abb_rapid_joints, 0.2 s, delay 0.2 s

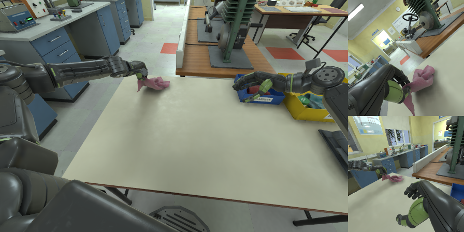R joints 71 31 -56 66 115 -64 -1, 579 -54 191, -37 65 -66, 80 59 14, 57, tips 15 11 124, 21 83 125, 4 83 125, -12 84 122, -28 86 109. L joints 100 66 -113 89 46 -33 60, 625 418 113, 34 5 -94, -94 -10 -34, 3, tips 17 -43 121, 21 -61 125, 4 -61 125, -12 -56 121, -27 -59 110. Torso joints 336. Base. Head 22 48. Camera 96 31 522, 62 25 -75, 37 -93 0
T_ROB_R: MoveAbsJ [71.2,30.8,-56.3,66.3,115.3,-63.6,-1.3], vmax, fine, tool0;
T_ROB_R: g_MoveTo 57.5;
T_ROB_R: Set_thumb [15.2,10.7,124.2];
T_ROB_R: Set_index [20.9,83.3,125.5];
T_ROB_R: Set_middle [4.2,83.1,125.4];
T_ROB_R: Set_ring [-12.4,83.8,121.6];
T_ROB_R: Set_little [-27.8,85.9,109.0];
T_ROB_L: MoveAbsJ [99.7,65.8,-112.6,89.1,45.8,-32.6,59.7], vmax, fine, tool0;
T_ROB_L: g_MoveTo 2.8;
T_ROB_L: Set_thumb [16.6,-43.3,121.3];
T_ROB_L: Set_index [20.8,-60.9,125.0];
T_ROB_L: Set_middle [3.5,-61.3,124.8];
T_ROB_L: Set_ring [-12.2,-56.3,121.2];
T_ROB_L: Set_little [-27.4,-58.6,109.5];
Set_torso [335.6];
Set_base [0.0,0.0,0.0];
Set_head [21.9,48.1];

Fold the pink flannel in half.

T_ROB_R: MoveAbsJ [68.2,33.5,-55.3,71.1,116.3,-58.6,5.0], vmax, fine, tool0;
T_ROB_R: g_MoveTo 57.8;
T_ROB_R: Set_thumb [15.4,10.4,124.2];
T_ROB_R: Set_index [20.9,83.5,125.5];
T_ROB_R: Set_middle [4.2,83.3,125.4];
T_ROB_R: Set_ring [-12.4,83.5,121.6];
T_ROB_R: Set_little [-27.7,85.9,109.0];
T_ROB_L: MoveAbsJ [104.3,68.5,-111.3,100.1,39.9,-39.1,65.8], vmax, fine, tool0;
T_ROB_L: g_MoveTo 0.0;
T_ROB_L: Set_thumb [16.6,-52.1,117.5];
T_ROB_L: Set_index [20.4,-51.9,121.9];
T_ROB_L: Set_middle [3.9,-56.9,123.0];
T_ROB_L: Set_ring [-12.2,-56.3,121.3];
Set_base [0.0,-0.2,0.0];
